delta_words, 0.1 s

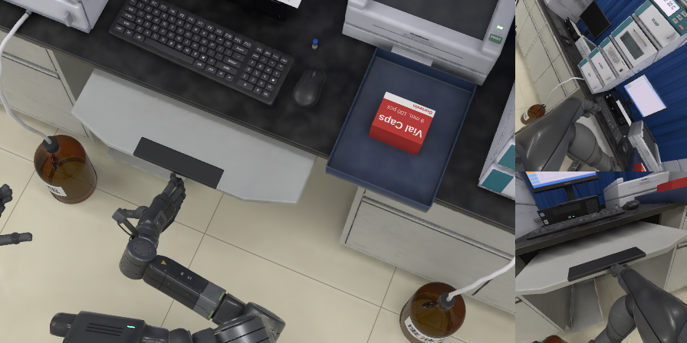R -264 1946 651, -45 66 61, 81 0 59, 96, tips 15 -35 107, 20 127 109, 4 129 109, -12 130 106, -29 122 88. L -445 1521 470, 87 11 48, 49 -24 -84, 96, tips 15 12 123, 21 -106 124, 4 -106 125, -13 -107 122, -28 -104 102. Camera 1925, 0 94 34, 100 0 0

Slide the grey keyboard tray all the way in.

R right 18 away 41 tipaway 0t500499499i503503498m500501500r500501499l499503496 L away 1 tipaway 0
